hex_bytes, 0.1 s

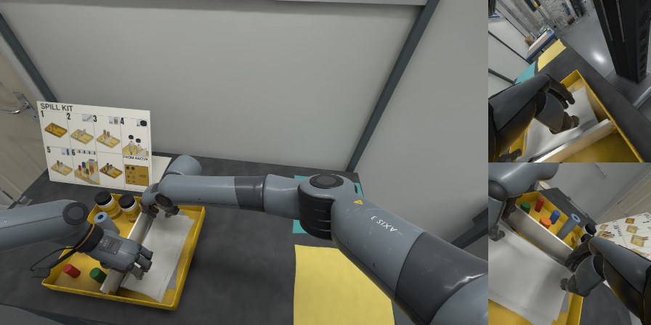R -260 632 391, -1 100 1, -99 -1 15, 25, tips 17 26 123, 25 68 125, 6 67 125, -14 68 121. L -293 635 220, 0 100 0, -99 0 14, 25, tips 17 -26 123, 25 -68 125, 6 -68 124, -14 -68 121. Base. Head -5 46. Camera 704, 0 72 70, 100 0 0

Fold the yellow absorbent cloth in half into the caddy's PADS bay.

8007FB7C9800800800BC08008008008008008008008008008008008008027FB7C8800800800BD0800800800800800800800800800800800800800800800800800
